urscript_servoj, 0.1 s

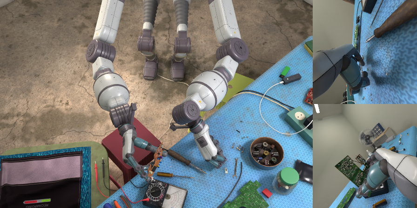R joints 101 13 -37 59 42 -19 74, 1160 3 140, 47 86 -19, 88 -45 15, 72, tips 20 -7 154, 22 120 155, 7 51 138. L joints 111 17 -56 59 4 -96 23, 1036 272 14, -17 66 -73, -97 -24 0, 12, tips 24 -35 133, 26 -81 135, 9 -54 93. Torso joints 167. Camera 1746 44 1397, -56 -3 -83, -6 100 0
servoj([1.7695, 0.2184, -0.6449, 1.0237, 0.7245, -0.3322, 1.2930]) # right
rq_move(101) # right
set_thumb([0.020, -0.007, 0.154]) # right
set_index([0.022, 0.120, 0.155]) # right
set_middle([0.007, 0.051, 0.138]) # right
servoj([1.9450, 0.2959, -0.9802, 1.0284, 0.0659, -1.6724, 0.3950]) # left
rq_move(229) # left
set_thumb([0.024, -0.035, 0.133]) # left
set_index([0.026, -0.081, 0.135]) # left
set_middle([0.009, -0.054, 0.093]) # left
set_torso([0.167])

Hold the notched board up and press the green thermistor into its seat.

servoj([1.7696, 0.2192, -0.6453, 1.0238, 0.7258, -0.3320, 1.2926]) # right
rq_move(134) # right
set_thumb([0.022, 0.025, 0.157]) # right
set_index([0.023, 0.086, 0.157]) # right
set_middle([0.007, 0.052, 0.138]) # right
servoj([1.9446, 0.2956, -0.9814, 1.0279, 0.0668, -1.6693, 0.3914]) # left
set_index([0.025, -0.080, 0.135]) # left
